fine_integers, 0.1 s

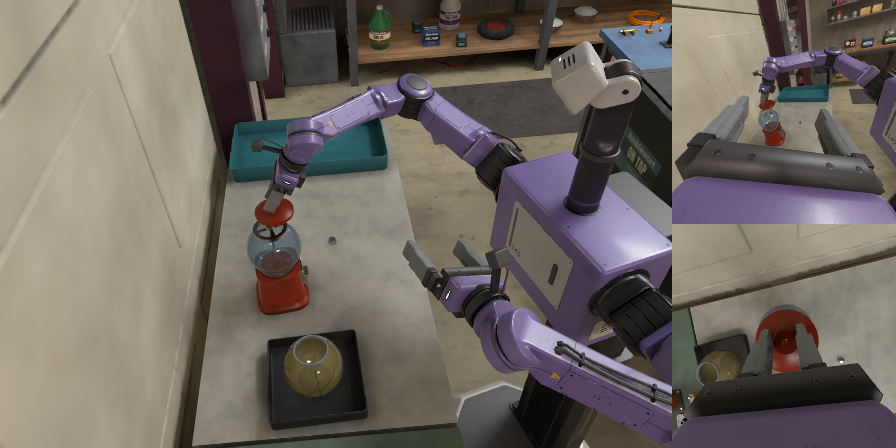R 609 -403 345, 47 -15 -87, -30 -95 0, 34. L 413 78 558, 7 -99 -7, -92 -4 -38, 94. Base. Camera 735 632 1222, -19 -70 -69, -95 32 -6
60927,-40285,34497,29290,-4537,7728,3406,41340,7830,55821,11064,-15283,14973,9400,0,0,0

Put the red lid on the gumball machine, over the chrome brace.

62687,-40042,32555,29341,-4149,7940,30,41256,7774,55852,11052,-15293,14968,9400,5,0,-2
